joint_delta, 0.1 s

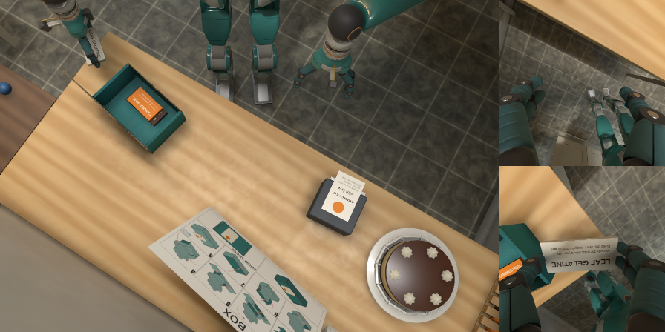R joints 30 115 -31 130 -79 69 16, 291 -413 107, 1 -4 -100, -94 -34 1, 104, tips 0 -64 146, 12 57 147, -12 58 147. L joints 85 72 -65 115 -90 84 -36, 450 221 150, 17 -4 -98, -15 -99 1, 114, tips 0 66 145, 12 -65 147, -12 -65 146. Torso joints 482. Base. Camera 864 33 1105, -21 0 -98, 1 100 -1

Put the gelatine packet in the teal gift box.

R606330503479433658524485t500513502i500488501m500490501 L501502501501501500499501t500500500i500500500m500499500 B500500500
